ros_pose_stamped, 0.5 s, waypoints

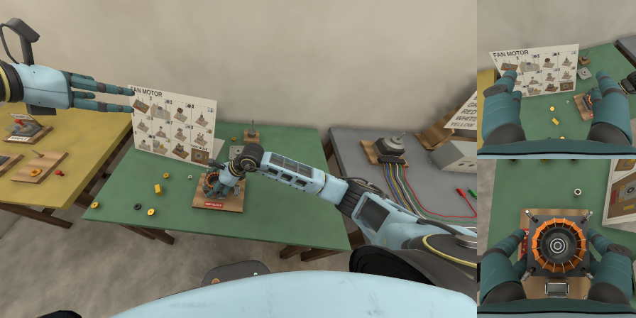R 440 22 890, 15 55 -82, 97 -26 1, 87, tips 19 -53 131, 19 50 132, -19 49 132, -19 -44 132. L 520 230 1239, 67 -47 -57, -58 -82 0, 112, tips 19 66 131, 19 -66 131, -19 -66 131, -19 66 131. Base. Camera 128 -12 1441, 60 -11 -79, -17 -99 0
right_pose: {position: {x: 0.4402, y: 0.0216, z: 0.8905}, orientation: {x: -0.756, y: -0.583, z: -0.239, w: 0.179}}
right_gripper: {position: 0.0865}
right_thumb: {thumb_x: 0.0191, thumb_y: -0.0528, thumb_z: 0.1309}
right_index: {index_x: 0.0186, index_y: 0.0499, index_z: 0.1315}
right_middle: {middle_x: -0.0186, middle_y: 0.0489, middle_z: 0.1317}
right_ring: {ring_x: -0.0186, ring_y: -0.0445, ring_z: 0.1321}
left_pose: {position: {x: 0.5201, y: 0.2304, z: 1.2394}, orientation: {x: 0.844, y: -0.269, z: 0.442, w: 0.140}}
left_gripper: {position: 0.1117}
left_thumb: {thumb_x: 0.0186, thumb_y: 0.0661, thumb_z: 0.1310}
left_index: {index_x: 0.0186, index_y: -0.0661, index_z: 0.1310}
left_middle: {middle_x: -0.0186, middle_y: -0.0661, middle_z: 0.1310}
left_ring: {ring_x: -0.0186, ring_y: 0.0661, ring_z: 0.1310}
base: {forward: 0.0000, left: 0.0000, turn_left: 0.000}

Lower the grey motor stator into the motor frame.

right_pose: {position: {x: 0.4398, y: 0.0209, z: 0.8872}, orientation: {x: -0.756, y: -0.582, z: -0.240, w: 0.178}}
right_gripper: {position: 0.0885}
right_thumb: {thumb_x: 0.0191, thumb_y: -0.0551, thumb_z: 0.1309}
right_index: {index_x: 0.0186, index_y: 0.0520, index_z: 0.1315}
right_middle: {middle_x: -0.0186, middle_y: 0.0512, middle_z: 0.1317}
right_ring: {ring_x: -0.0186, ring_y: -0.0468, ring_z: 0.1321}
left_pose: {position: {x: 0.5196, y: 0.2300, z: 1.2397}, orientation: {x: 0.843, y: -0.269, z: 0.442, w: 0.143}}
